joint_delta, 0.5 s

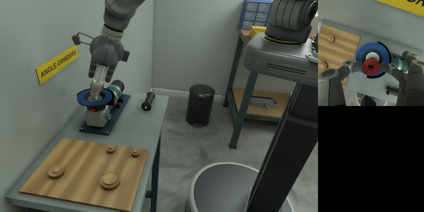R joints -67 44 -29 95 -140 -34 -94, 542 476 162, 27 19 -94, 58 -82 0, 35, tips 0 -30 157, 30 95 176, 0 27 159, -30 98 176. Torso joints 877. Camera 53 947 512, 40 -74 -53, -87 -50 4

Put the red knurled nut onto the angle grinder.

R524523519484509520471485t500507497i500500500m500488495r500500500
